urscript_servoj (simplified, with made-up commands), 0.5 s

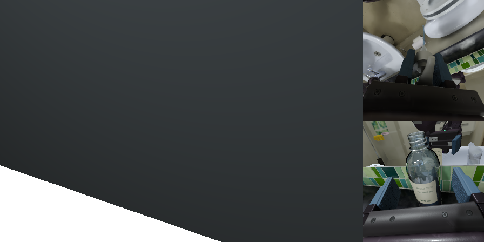R joints 18 121 -63 108 -41 -63 -10, 485 -736 114, 86 -51 1, -51 -86 1, 94. L joints 141 12 -98 44 -46 95 148, 628 -193 333, -1 1 -100, 100 -2 -1, 32. Torso joints 190. Camera 1535 -676 911, -80 24 -55, 32 95 -5
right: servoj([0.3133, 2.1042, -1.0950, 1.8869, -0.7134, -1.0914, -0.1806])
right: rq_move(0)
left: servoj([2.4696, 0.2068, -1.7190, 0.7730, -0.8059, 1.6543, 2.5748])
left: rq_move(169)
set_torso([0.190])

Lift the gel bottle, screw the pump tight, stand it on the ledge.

right: servoj([0.3424, 2.0144, -1.0314, 1.7556, -0.7119, -0.9814, -0.2282])
left: rq_move(255)
